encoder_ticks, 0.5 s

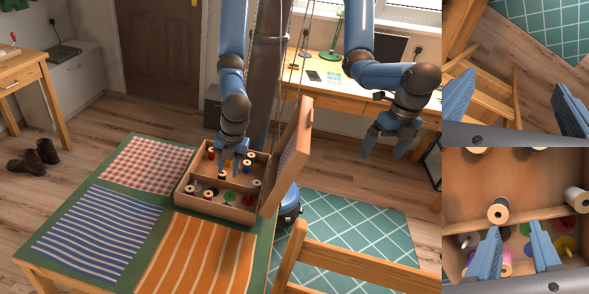R joints 7 17 84 0 -101 17, 538 -270 867, 0 0 -100, 40 92 0, 36. L joints -8 36 78 0 -113 8, 622 141 995, 0 0 -100, 0 100 0, 94. Torso joints 730. Base. Camera 1171 -422 1465, -77 15 -62, 13 99 8
2124,2242,3007,2045,896,2238,36,1959,2453,2933,2048,758,2138,94,730,0,0,2048

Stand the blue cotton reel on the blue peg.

2044,2143,3140,2047,860,2318,36,1958,2452,2933,2048,759,2138,94,730,0,0,2048
